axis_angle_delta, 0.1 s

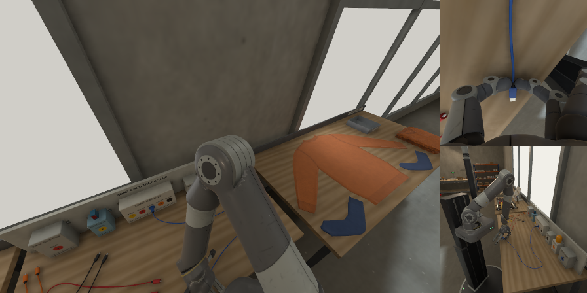R 156 279 4, -3 -7 -100, -40 -91 7, 5, tips 0 -16 157, 30 125 157, 0 12 160, -30 125 157. Base. Camera 23 175 899, 75 17 -64, 22 -98 0

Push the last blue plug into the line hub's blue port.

position: 0.0 0.0 -0.1; rotation: -0.82 0.30 -0.49 0.2; gripper: 0.0; thumb: 0.0 0.7 -0.4; index: 0.0 -0.7 0.6; middle: 0.0 -1.2 -0.7; ring: 0.0 -0.7 0.6
base: 0.0 0.0 0.0
